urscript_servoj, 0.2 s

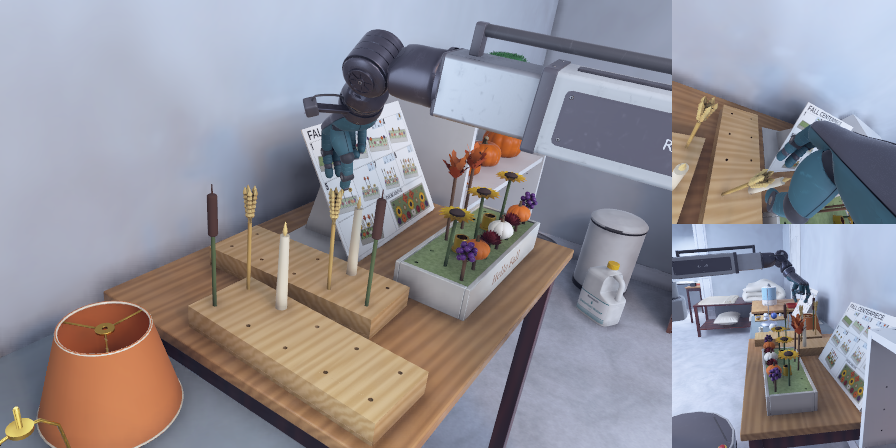R joints 18 93 96 -30 -70 44, 645 -281 261, -10 -6 -99, 50 -87 1, 38, tips 15 21 122, 24 74 123, 6 74 123, -9 31 78, -18 32 70. Torso joints 689. Base. Camera 509 574 579, 14 -89 -42, -98 -19 9
servoj([0.3178, 1.6265, 0.096, -0.5285, -1.2176, 0.7727])
rq_move(152)
set_thumb([0.015, 0.021, 0.122])
set_index([0.024, 0.074, 0.123])
set_middle([0.006, 0.074, 0.123])
set_ring([-0.009, 0.031, 0.078])
set_little([-0.018, 0.032, 0.070])
set_torso([0.689])
set_base([0.000, 0.000, 0.0000])

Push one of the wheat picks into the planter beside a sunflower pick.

servoj([0.3160, 1.6023, 0.096, -0.5339, -1.1977, 0.7874])
rq_move(153)
set_index([0.023, 0.073, 0.123])
set_ring([-0.009, 0.031, 0.077])
set_little([-0.018, 0.032, 0.071])
set_base([0.000, 0.000, -0.0001])
